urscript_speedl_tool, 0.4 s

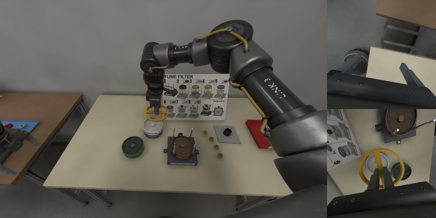R -34 467 469, 0 100 -1, -4 -1 -100, 13. L -563 507 244, 0 100 0, 5 0 100, 110. Base. Camera 1519, 0 69 72, 100 0 0

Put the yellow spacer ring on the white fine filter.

speedl(in_tool([-0.056, -0.045, 0.176, 0.00, 0.00, 0.00]), a=5) # right
rq_move(238) # right
speedl(in_tool([0.000, 0.000, 0.000, 0.00, 0.00, 0.00]), a=5) # left
rq_move(0) # left
set_base([0.000, 0.000, 0.000])
